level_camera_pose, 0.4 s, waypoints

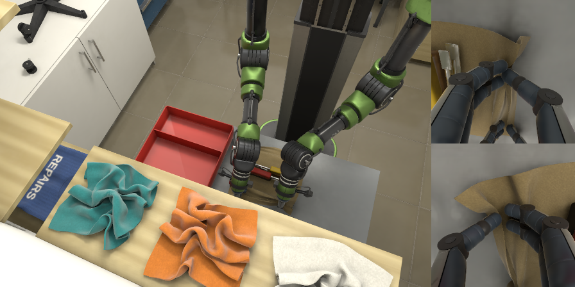R 5 1165 425, 1 100 1, 38 -1 92, 4, tips 0 -11 145, 12 10 146, -12 10 147. L 156 1138 385, 1 100 2, -38 2 -93, 0, tips 0 7 146, 12 -3 148, -12 -5 148. Base. Camera 1183, -7 88 48, 100 8 0
R501791356501600501538499592004t500500500i500500500m500500500 L539784346501600502462502407000t500500500i500500500m500500500 B500500500

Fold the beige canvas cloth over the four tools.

R502788357499600498538503592005 Lt500489495i500509496m500510496
